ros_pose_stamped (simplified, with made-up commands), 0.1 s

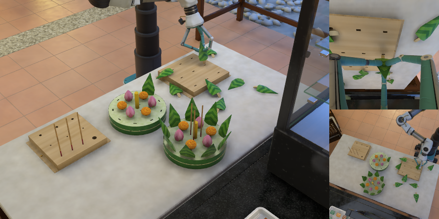R 566 -124 74, 37 5 -93, 38 90 20, 11, tips 0 -12 166, 9 5 166, -12 6 167. Base. Camera 1683 -1336 1056, -59 51 -62, 66 75 -1
pose: {position: {x: 0.5657, y: -0.1239, z: 0.0743}, orientation: {x: 0.213, y: 0.958, z: 0.065, w: 0.179}}
gripper: {position: 0.0113}
thumb: {thumb_x: 0.0000, thumb_y: -0.0121, thumb_z: 0.1658}
index: {index_x: 0.0094, index_y: 0.0053, index_z: 0.1660}
middle: {middle_x: -0.0115, middle_y: 0.0064, middle_z: 0.1672}
base: {forward: 0.0000, left: 0.0000, turn_left: 0.000}

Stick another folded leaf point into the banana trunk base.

pose: {position: {x: 0.5673, y: -0.1234, z: 0.0694}, orientation: {x: 0.210, y: 0.958, z: 0.075, w: 0.180}}
gripper: {position: 0.0000}
thumb: {thumb_x: 0.0000, thumb_y: -0.0108, thumb_z: 0.1655}
index: {index_x: 0.0072, index_y: 0.0058, index_z: 0.1652}
middle: {middle_x: -0.0074, middle_y: 0.0039, middle_z: 0.1646}
base: {forward: -0.0001, left: 0.0000, turn_left: 0.000}
